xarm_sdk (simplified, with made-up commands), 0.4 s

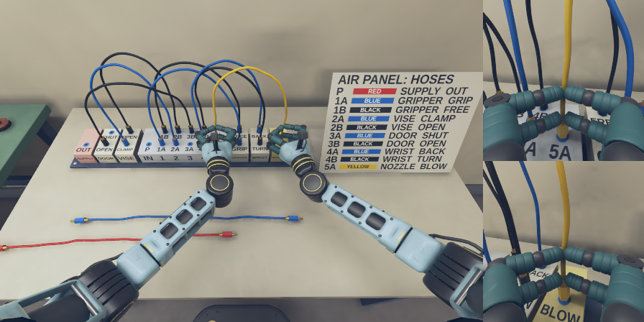R 627 -119 113, 95 31 -4, 31 -95 -1, 0, tips 19 -7 108, 19 8 109, -19 9 109, -19 -9 109. L 624 77 113, 99 11 -6, 11 -99 1, 0, tips 19 8 109, 19 -7 108, -19 -9 109, -19 8 109. Base. Head 0 54. Camera 123 -1 643, 58 0 -81, 0 -100 0
right.set_servo_cartesian([626.7, -118.9, 113.0, -170.8, -87.6, 8.6])
right.set_gripper_position(0)
right.move_thumb(18.6, -7.1, 108.4)
right.move_index(18.6, 8.0, 108.7)
right.move_middle(-18.6, 8.8, 109.0)
right.move_ring(-18.6, -8.9, 109.2)
left.set_servo_cartesian([624.3, 77.4, 112.5, 171.2, -86.7, 15.1])
left.set_gripper_position(0)
left.move_thumb(18.6, 7.5, 108.8)
left.move_index(18.6, -7.4, 108.5)
left.move_middle(-18.6, -9.1, 108.9)
left.move_ring(-18.6, 8.1, 109.0)
base.move(0.0, 0.0, 0.0)
head.move(0.0, 54.4)

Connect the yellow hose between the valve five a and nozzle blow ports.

right.set_servo_cartesian([625.9, -120.4, 98.3, -170.8, -87.5, 8.7])
right.move_thumb(18.5, 7.5, 94.8)
right.move_index(18.6, -12.7, 87.2)
right.move_middle(-18.6, -12.5, 87.2)
right.move_ring(-18.6, 13.2, 86.6)
left.set_servo_cartesian([624.3, 77.2, 97.7, 171.3, -86.6, 15.0])
left.move_thumb(18.6, -5.7, 96.6)
left.move_index(18.6, 10.6, 91.1)
left.move_middle(-18.6, 9.9, 91.2)
left.move_ring(-18.6, -10.2, 91.0)
base.move(-0.1, -0.1, 0.0)
